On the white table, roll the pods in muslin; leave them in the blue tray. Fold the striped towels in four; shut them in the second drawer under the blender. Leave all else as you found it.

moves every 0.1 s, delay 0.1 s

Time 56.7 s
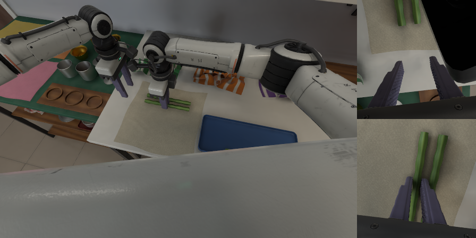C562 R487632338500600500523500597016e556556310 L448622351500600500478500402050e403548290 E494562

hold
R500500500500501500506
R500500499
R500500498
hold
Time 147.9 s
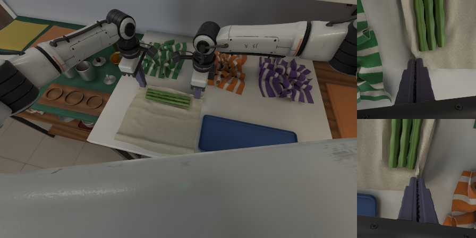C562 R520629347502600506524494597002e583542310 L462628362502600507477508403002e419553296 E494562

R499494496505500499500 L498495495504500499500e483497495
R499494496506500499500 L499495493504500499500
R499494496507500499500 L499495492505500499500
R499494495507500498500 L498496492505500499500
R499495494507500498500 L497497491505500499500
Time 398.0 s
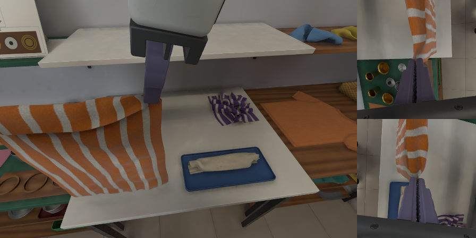C544 R489536301476593527493471595002e577488295 L420537291512594531518529406002e367522234 E490545

hold
hold
hold
hold
hold
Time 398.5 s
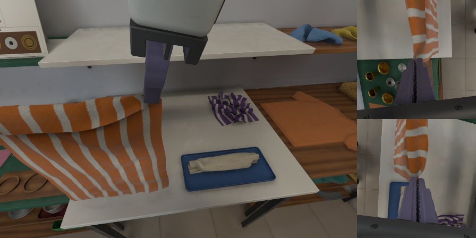C544 R489536301476593527493471595002e577488295 L420537291512594531518529406002e367522234 E490545

hold
hold
hold
hold
hold
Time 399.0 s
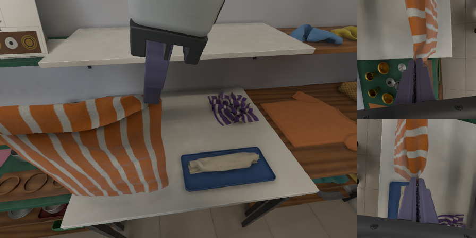C544 R489536301476593527493471595002e577488295 L420537291512594531518529406002e367522234 E490545

hold
hold
hold
hold
hold
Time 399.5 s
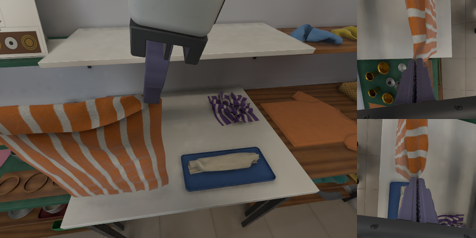C544 R489536301476593527493471595002e577488295 L420537291512594531518529406002e367522234 E490545

hold
hold
hold
hold
hold
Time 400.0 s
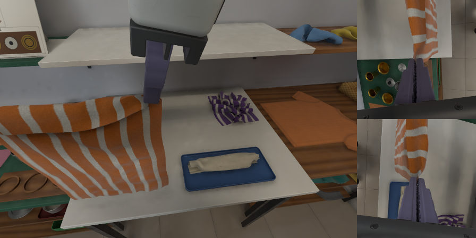C544 R489536301476593527493471595002e577488295 L420537291512594531518529406002e367522234 E490545

hold
R500505505 L499506504
R499510511501500500500 L498512508501500500500
R498513514 L497516511501500501500
R498514515502500501500 L497517513502499501500
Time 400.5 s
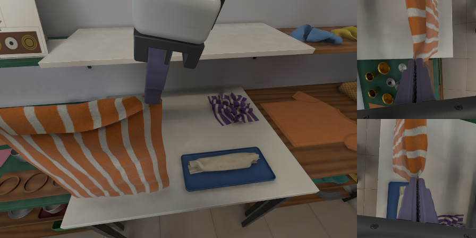C544 R489538303476593527493471595002e577489296 L419540293512594532518529406002e367523234 E490545

R498516517503500500500 L498518515502499501500
R498517519503500500500 L498519517502500501500
R496518520503501499500 L497520519503500502500
R497519521503501499500e496505504 L497520521504499502500
R497519521504501499500 L496520522504499502500
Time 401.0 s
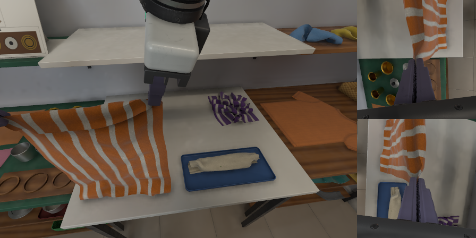C544 R487547313477592531493467594002e577494299 L418550302509593535518533407002e366527234 E490545

R497520522504501499500 L497520523503500502500
R496522523504500498500 L497521524503500502500
R497523524503500498500 L496523525503499502500e501505505
R497523524503500498500 L496523525503499502500e502504507
R497522524503500498500 L497523524503500502500
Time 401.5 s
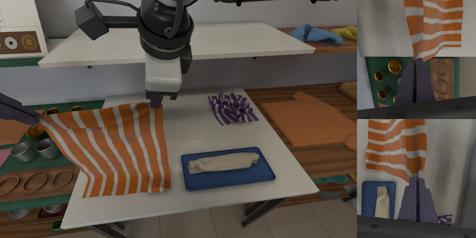C544 R485559325480591537493461592002e574498303 L416562315505591540518539409002e367531237 E490545

R496522523503500498500 L497523524503500502500
R496523522503501498500 L496523523502500502500
R497522521 L497522522502500502500
R497521521502500499500 L497521521502499502500
R498520520503500498500 L497520520502499502500
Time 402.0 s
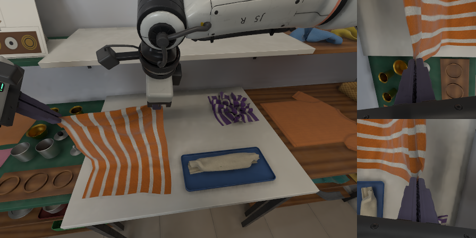C544 R483572338484590541492458590002e569505307 L414575328502590543516543411002e368535242 E490545

R498518518 L498520519502500502500
R497517516502500499500 L497518517502500502500
R498516515502500499500 L498516515502500501500
R498514512502500499500 L498514513502500501500
R498511510502500499500 L499511511
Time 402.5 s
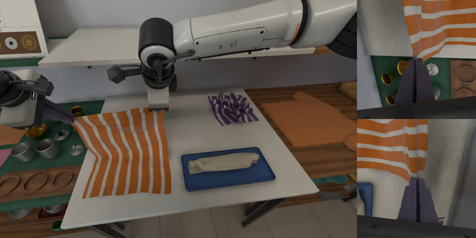C544 R482583348487589544491455589002e565511310 L413586338499589546515546412002e370539247 E490545

R499506506 L499506506
R500501502 L499502502
hold
hold
hold
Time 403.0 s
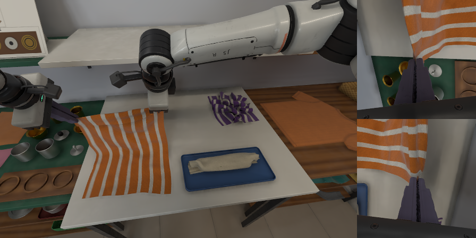C544 R482586351488588546490453588002e563512310 L412589342498588547515547413002e371541249 E490545

hold
hold
hold
hold
hold
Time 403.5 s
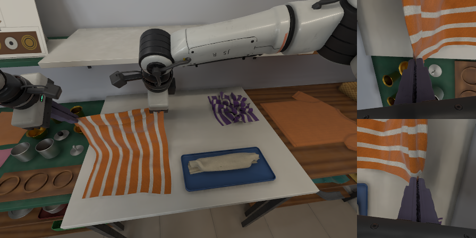C544 R482586351488588546490453588002e563512310 L412589341498588547515546413002e371541249 E490545

hold
hold
R501508502499501500500 L500506506501500501500
R502516503 L500513511501501502500
R502520503499502500500 L501517513e504502508
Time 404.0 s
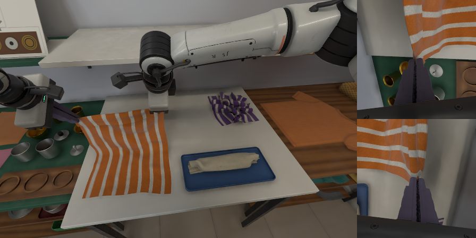C544 R482588352488589545491454588002e563513311 L412591343497588547514547413002e371541250 E490545

R502521501499503500500e496507502 L501518512500501501500
R501522497497502499500e495507502 L501519507499502502500
R501523492496500499500 L500521502498502502500
R502524486495500499500 L500523496497501501500
R503523482494501499500 L502523490495501501500
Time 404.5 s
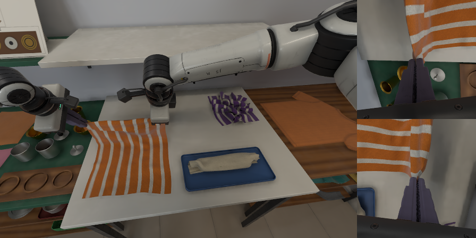C544 R483600350490591540493459591002e561518312 L412602347496589545510545411002e374543254 E490545

R503523480493501498500 L503523485493501501500
R503524479493500498500 L502523483492501500500
R503523479493500498500 L502522481491501499500
R503522478492500497500 L502520481491500499500
R503521478492500497500 L502519481491500500500
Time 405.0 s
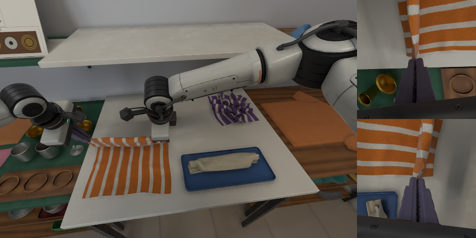C544 R484613338494596528493472596002e560524313 L414615338497595532509532406002e375547254 E490545

R503520477492500497500 L502519480490500500500
R502519478492500498500 L503517481490500499500
R502518479491500498500 L503516481491500499500
R502516481492500499500 L502515482492500499500
R502514481493500499500 L502514484492500499500
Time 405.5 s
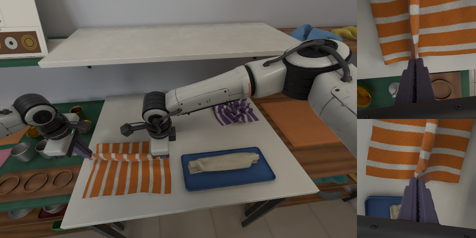C544 R486624326499599513492487599002e558531314 L415625328498599515509515402002e376549255 E490545

R503513482493500499500 L501512485492500499500
R502512484493500499500 L502511486493500499500
R502510487494500499500 L502509488494500499500
R501508489496500499500 L501507490495500499500
R501505494498500500500 L501504495497500500500
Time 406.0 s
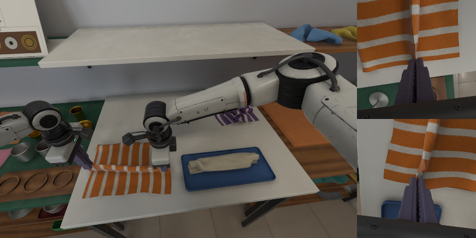C544 R487631317500600501492499600002e557536314 L416631320500600502509502400002e377552256 E490545

hold
R500500500 L500500500
hold
hold
hold
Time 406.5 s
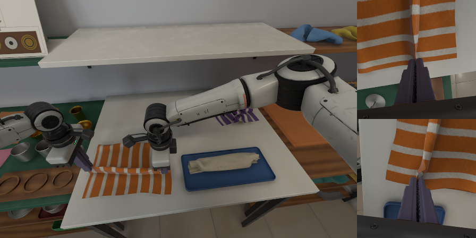C544 R487631316500600500492500600002e557537314 L416632319500600500509500400002e377552256 E490545

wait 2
R500500500500500500540 L500500500500500500540
R500500500500500500540 L500500500500500500540
R500500500500500500540 L500500500500500500540
R500500500500500500540 L500500500500500500540
R500500500500500500540 L500500500500500500540
R500500500500500500540 L500500500500500500540
L500500500500500500529
hold
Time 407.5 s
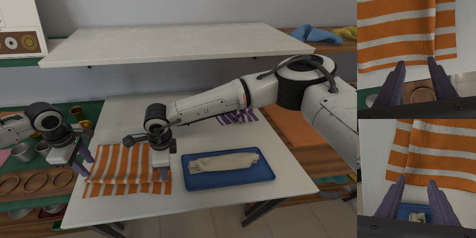C544 R487631316500600500491500600051e557537314 L416632319500600500509500400042e377552256 E490545

hold
hold
hold
hold
R500498500 L500497500
R500494500e500493501 L500494500
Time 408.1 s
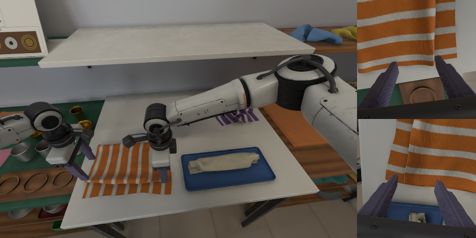C544 R487631316500600500491500600070e557537314 L416631319500600500509500400070e377552256 E490545

R500490500 L500491500
R500488500 L500488500
R500490500 L500490500
hold
hold
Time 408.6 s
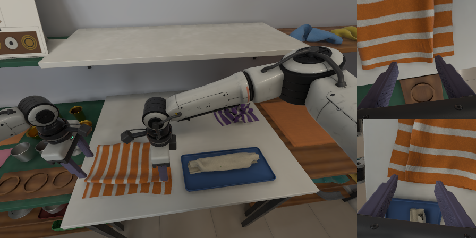C544 R487626316500600500491500600070e558534314 L416627319500600500509500400070e376551256 E490545

R501500500 L500500500
hold
R500500500
R500501497500500500492 L500500495500500500492
R501502491 L501501487
R503504486501501500480 L501503480501501500480
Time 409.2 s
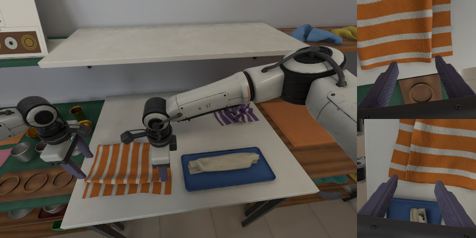C545 R487627315500600500492500600070e558534314 L416627317500600500509500400068e376550255 E490545

R503506483 L501505476
R503509483501501500471 L502507475501500500487e490497482
R502512483501502500500 L502510476502500500500
R502513486502502500486 L501512479501500500486
R502514489502502500500 L500515483501500500500
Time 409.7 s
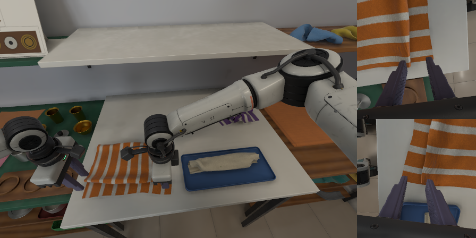C544 R489631306500600503494497600025e558535314 L417630304499600503508503400026e371550246 E490545

R501515492501501500490 L501516489501500499489
R501515496501501500500 L501515494501500499500
R500514498 L500515497
R500513499 L500515499
R501509500 L500511500
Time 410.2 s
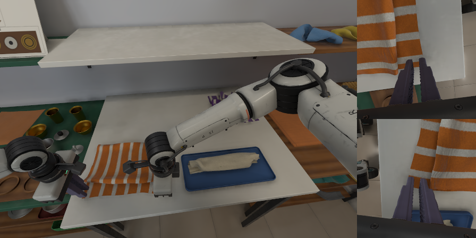C544 R489639303500600505496495600011e556539314 L417639300500600505509505400012e370552241 E490545

R500504501
R500501501500500500503 L500502500500500500503
R500502500 L500502500
R500503500 L500503500
R500503500 L500503500
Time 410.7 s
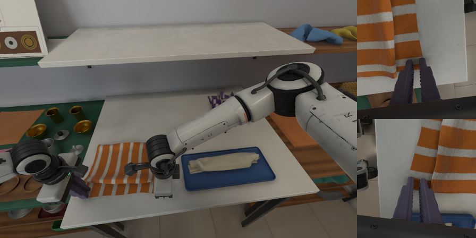C544 R489642303500600505496495600014e555541314 L417642300500600505508505400012e370553242 E490545

R500502501 L500502501500500501504
R500501502 L500501502
R500500503500500500507 L500500503500500500506
R500500504 L499500503
R500500504500500500506 L499500504500500500505
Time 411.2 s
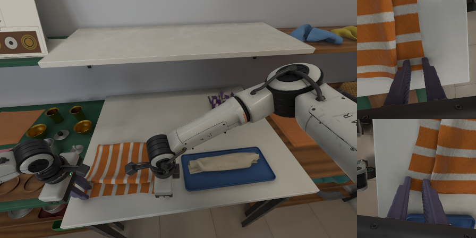C544 R489642304500600505496495600021e555542314 L417642301499600505508505400022e371554243 E490545

R500500503 L500500504
R499500503500500500506 L500501503500500500506
R499500503 L500500503
R500501503500500500505 L500500503501500500506
R500500503 L500501504
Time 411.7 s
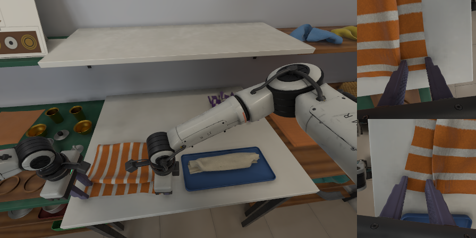C544 R489642306500600505496495600038e556542314 L417642303499600505508505400039e371554244 E490545

R500500504501500500506 L500501503500500500505
R500500504 L499500503
R500500503500500500500 L499500503
hold
hold
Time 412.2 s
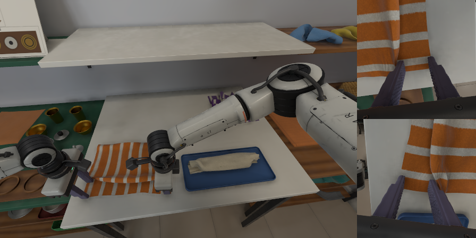C544 R489642308500600505496495600044e556541314 L417642304499600505508505400044e372554245 E490545

hold
R500502499499500500500 L500502500499500500500
R500504499496501500500 L500504500496500499500
R500505500495501500500 L500506500495500499500
R500505500 L501505500
L500504499
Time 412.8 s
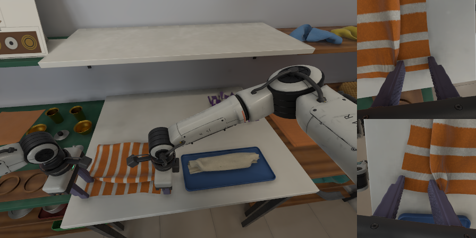C544 R489643308500600500497500600044e556543314 L417642305500600500509500400044e372555247 E490545

R500504500 L500504499
R500503499500500500492 L500504499500500500492
hold
hold
L500504499
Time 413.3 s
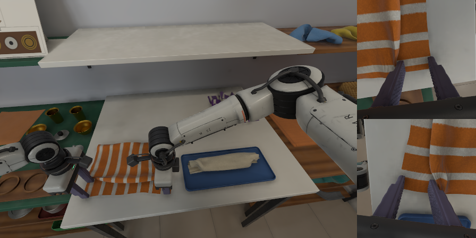C544 R489642308500600500497500600044e556543314 L417642305500600501509501400037e372555247 E490545

hold
L500503499
R500504499500499500495 L500503499499500500496
L500504499
hold
